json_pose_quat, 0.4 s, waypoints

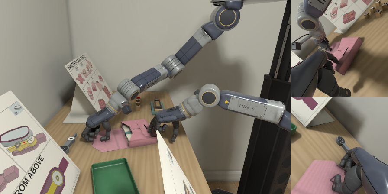R 645 -164 0, 10 0 -100, 99 -3 10, 13, tips 17 27 107, 18 65 107, 6 43 75, -10 40 67, -22 39 60. L 409 -78 38, 15 -12 -98, -79 59 -19, 53, tips 15 0 125, 15 -92 125, 6 -44 74, -10 -40 66, -21 -39 59. Base. Camera 702 508 430, -33 -88 -35, -94 35 2
{"right": {"position": [0.645, -0.164, 0.000], "rotation": [0.034, 0.718, 0.694, 0.035], "gripper": 0.013, "thumb": [0.017, 0.027, 0.107], "index": [0.018, 0.065, 0.107], "middle": [0.006, 0.043, 0.075], "ring": [-0.010, 0.040, 0.067], "little": [-0.022, 0.039, 0.060]}, "left": {"position": [0.409, -0.078, 0.038], "rotation": [0.042, -0.447, 0.889, -0.086], "gripper": 0.053, "thumb": [0.015, 0.000, 0.125], "index": [0.015, -0.092, 0.125], "middle": [0.006, -0.044, 0.074], "ring": [-0.010, -0.040, 0.066], "little": [-0.021, -0.039, 0.059]}, "base": [0.000, 0.000, 0.000]}

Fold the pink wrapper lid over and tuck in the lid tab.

{"right": {"position": [0.641, -0.164, -0.003], "rotation": [0.014, 0.719, 0.695, 0.013], "thumb": [0.017, 0.026, 0.107], "index": [0.018, 0.066, 0.107], "ring": [-0.010, 0.041, 0.066], "little": [-0.021, 0.039, 0.060]}, "left": {"position": [0.408, -0.078, 0.033], "rotation": [0.038, -0.448, 0.890, -0.077], "gripper": 0.052, "index": [0.014, -0.091, 0.125], "little": [-0.021, -0.040, 0.059]}}
